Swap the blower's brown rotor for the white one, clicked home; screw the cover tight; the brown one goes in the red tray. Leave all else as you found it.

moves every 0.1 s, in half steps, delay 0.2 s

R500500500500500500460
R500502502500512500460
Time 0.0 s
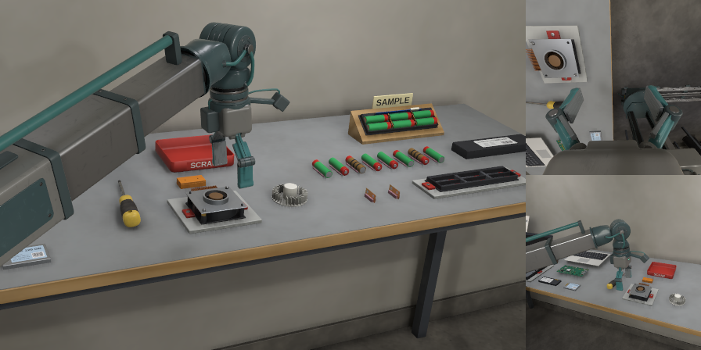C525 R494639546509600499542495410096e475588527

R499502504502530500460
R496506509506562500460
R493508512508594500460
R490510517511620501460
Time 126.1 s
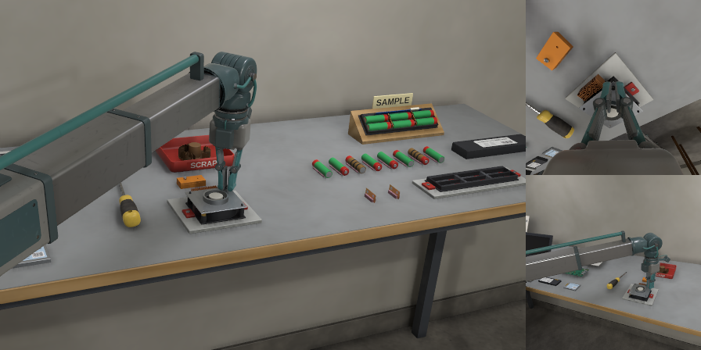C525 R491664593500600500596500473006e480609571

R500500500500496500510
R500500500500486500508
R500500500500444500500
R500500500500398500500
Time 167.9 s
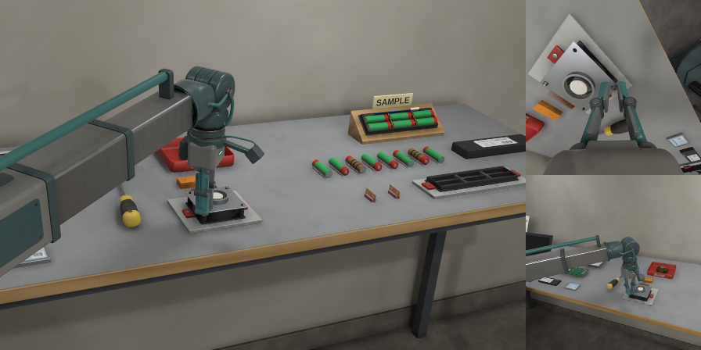C525 R481664568500600500486500401014e469610546

R500500500500380500500
hold
R500500500500470500500
hold
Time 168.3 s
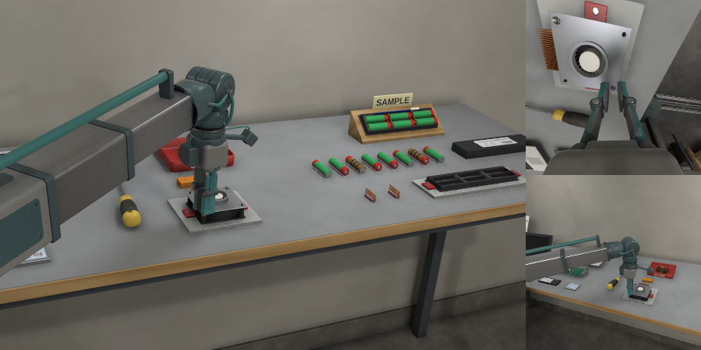C525 R481664568500600500565500424014e469610546

hold
hold
R500500500500502500486
R500500500500514500500
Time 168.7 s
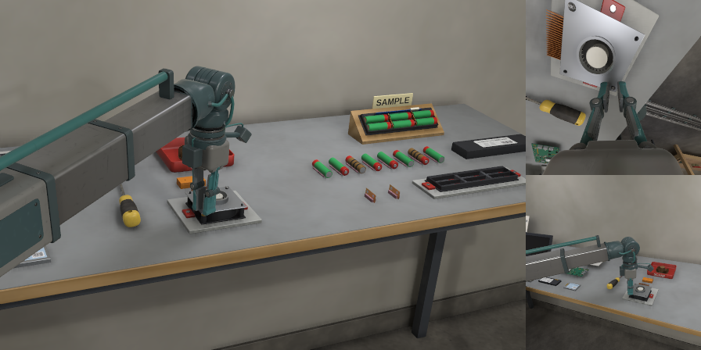C525 R481664568500600500574500433014e469610546

R500500500500556500500
R500500500500602500500
R500500500500640500500
R500500500500658500500
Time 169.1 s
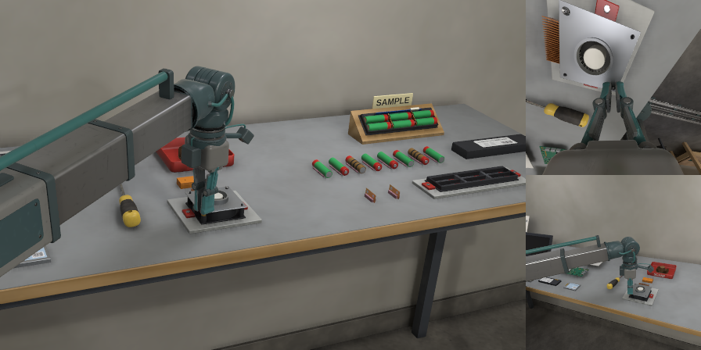C525 R481664568500600500564500423006e469610546

R500500500500666500500
R500500500500668500500
R500500500500670500500
R500500500500670500500
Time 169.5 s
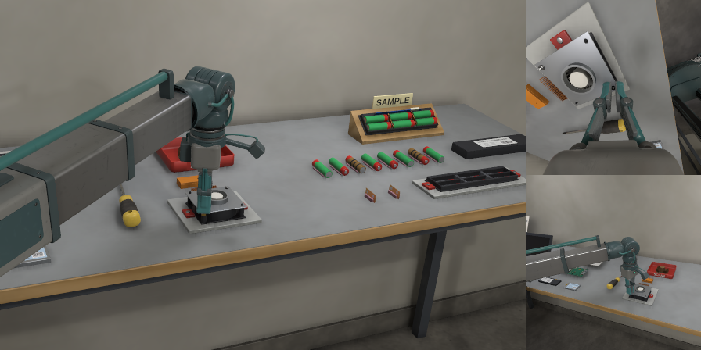C525 R481664568500600500488500401006e469610546

R500500500500670500500
R500500498500668500500
R500500498500668500500
R500500498500668500500
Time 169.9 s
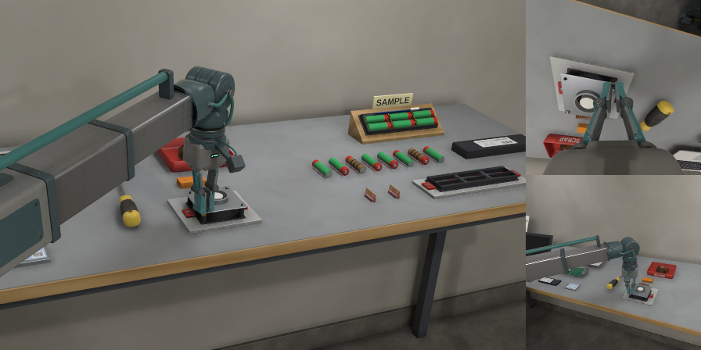C525 R481665568500600500415500447006e469610546

R500500498500670500500
R500500498500670500500
R500500498500670500500
R500500498500670502500
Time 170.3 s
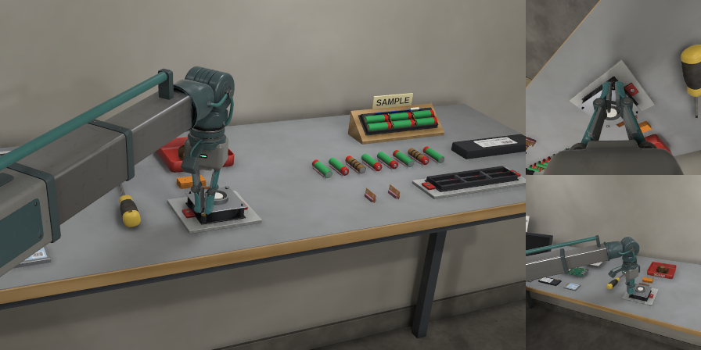C525 R481665568500600500406500533006e469610546

R500500498500670502500
R500500498500670502500
R500500498500668500500
R498500499500668500500
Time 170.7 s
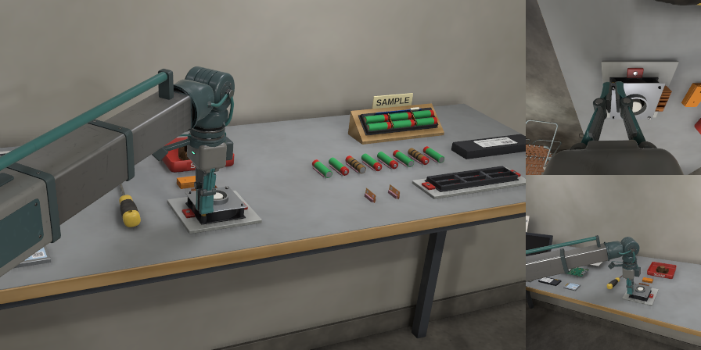C525 R481665568500600500467500594006e469610546

R498500500500668500500
R498500500500670500500
R500500500500670502500
R500500500500670502500
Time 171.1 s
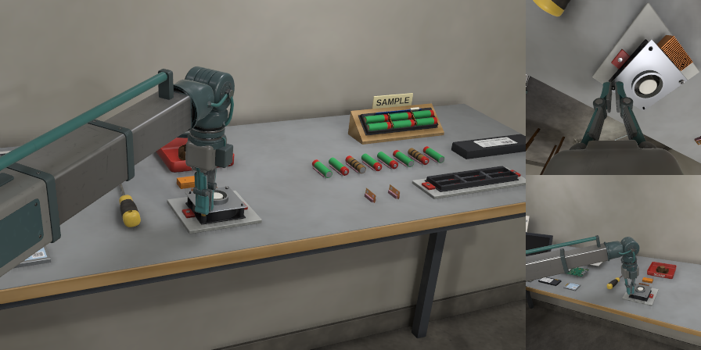C525 R481665568500600500552500585006e469610546

R500500500500670500500
R500500500500662500500
R500500500500620500500
hold
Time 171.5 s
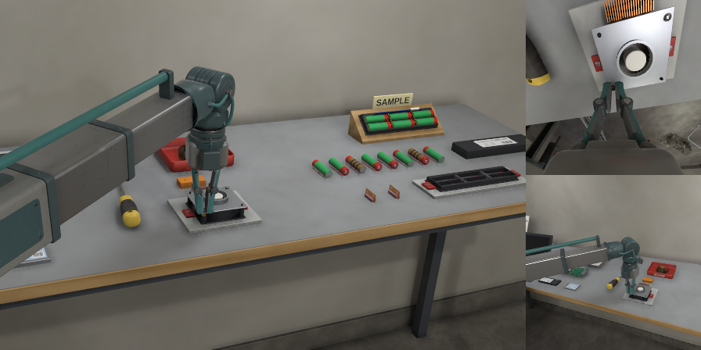C525 R481665568500600500599500512006e469610546

R500500500500530500500
hold
hold
hold
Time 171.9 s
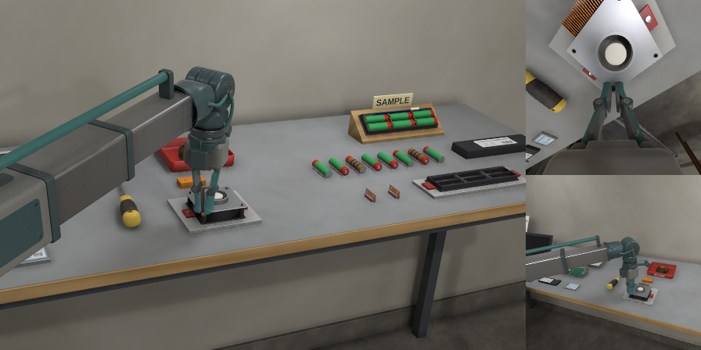C525 R481665568500600500596500472006e469610546

R500500500500500500540
R500500500500500500540
R500500500500500500540
R500500500500500500538
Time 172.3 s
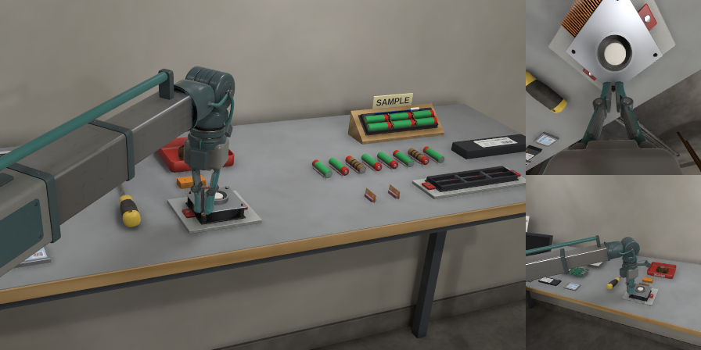C525 R481665568500600500596500471006e469610546

hold
hold
R500498500
R500488500502500500500
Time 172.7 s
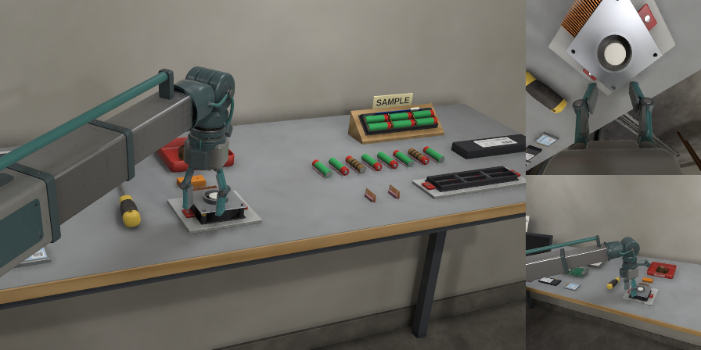C525 R481665568500600500596500471052e469610546

R498476500506498499500
R486458501517490502500
R470448503534478506500
R442456506563458513500
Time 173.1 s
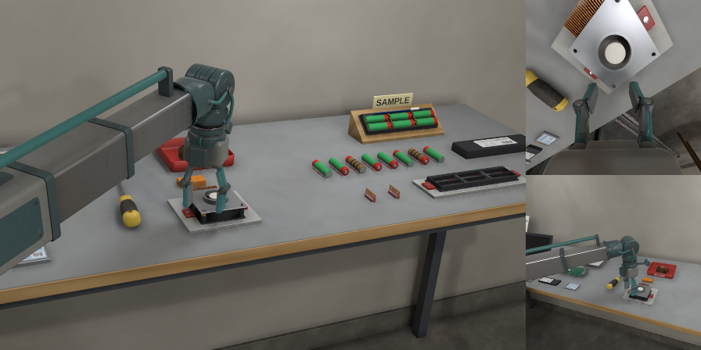C525 R481662568500600502596500471052e469608545

R413470507587440520500
R391484509607434517500
R377490510618438512500
R374490509621454505500
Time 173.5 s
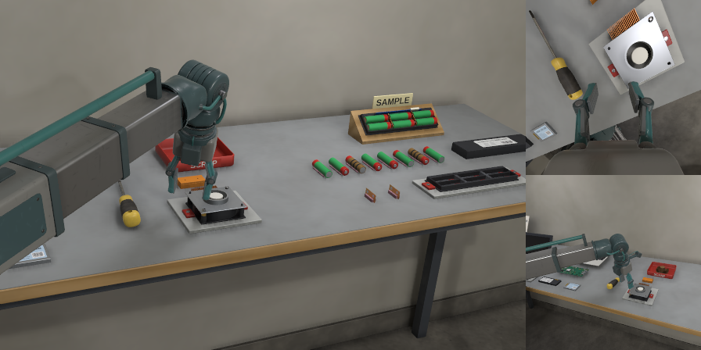C525 R472656569489594532599513495052e466605532

R380492507614470501500
R402502504595486499500
R428518501572498499500
R459530500547506499500
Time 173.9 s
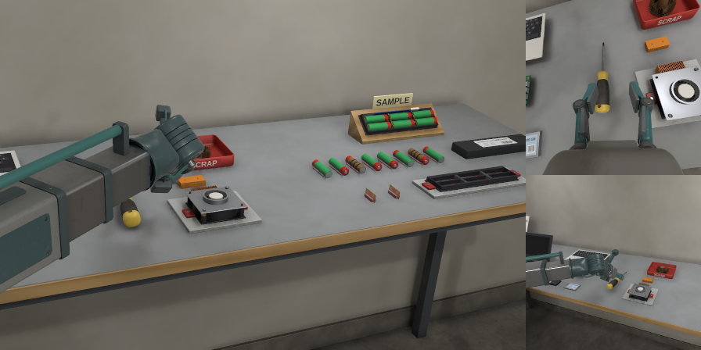C525 R453655570473560575596508528052e457619508

R479532499527508500500
R491524498
R498514499
R500506498502500501500
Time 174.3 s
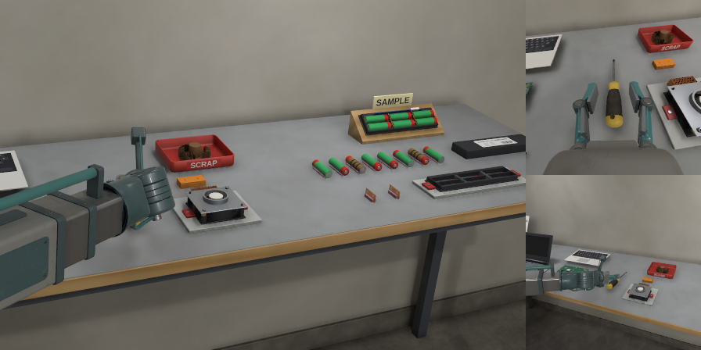C525 R446659570475538589596500528052e448634499

R500502500
hold
R500500500500500500500
hold
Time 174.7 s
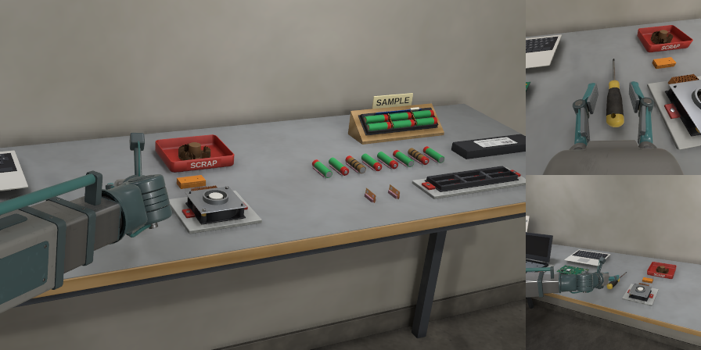C525 R446660570475537590596500527052e448636498

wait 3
R500510500
R500520500
R500540500
R502552500
R502552500
